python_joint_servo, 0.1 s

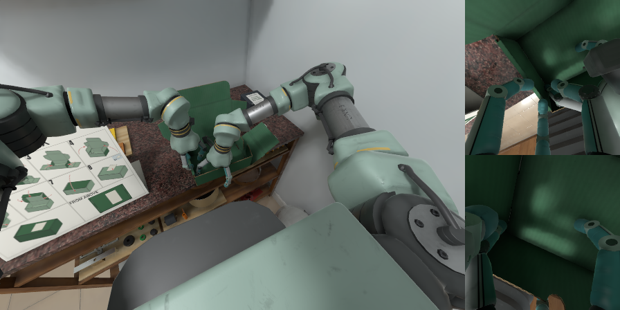R joints 92 36 -116 115 -116 62 -16, 432 -107 844, 5 24 -97, -17 -95 -25, 122, tips 0 -72 148, 60 28 145, -59 34 147. L joints 100 6 -111 90 -103 82 -32, 475 -38 917, 1 -3 -100, 0 -100 3, 35, tips 0 25 146, 22 -12 146, -23 -12 145. Torso joints 363. Base. Head -24 51. Camera 89 -32 1392, 57 -25 -78, -41 -91 0
right.servo_j([1.610, 0.628, -2.027, 2.013, -2.032, 1.075, -0.272])
right.gripper.move(0.122)
right.move_thumb(0.000, -0.072, 0.148)
right.move_index(0.060, 0.028, 0.145)
right.move_middle(-0.059, 0.034, 0.147)
left.servo_j([1.743, 0.103, -1.930, 1.574, -1.798, 1.424, -0.566])
left.gripper.move(0.035)
left.move_thumb(0.000, 0.025, 0.146)
left.move_index(0.022, -0.012, 0.146)
left.move_middle(-0.023, -0.012, 0.145)
torso.move(0.363)
base.move(0.000, 0.000, 0.000)
head.move(-0.422, 0.898)

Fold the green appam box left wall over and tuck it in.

right.servo_j([1.598, 0.629, -2.021, 1.991, -1.993, 1.061, -0.308])
right.gripper.move(0.128)
right.move_thumb(0.000, -0.080, 0.146)
right.move_index(0.059, 0.031, 0.146)
left.servo_j([1.705, 0.105, -1.946, 1.571, -1.821, 1.390, -0.551])
left.gripper.move(0.037)
left.move_index(0.022, -0.017, 0.149)
left.move_middle(-0.021, -0.015, 0.149)
torso.move(0.362)
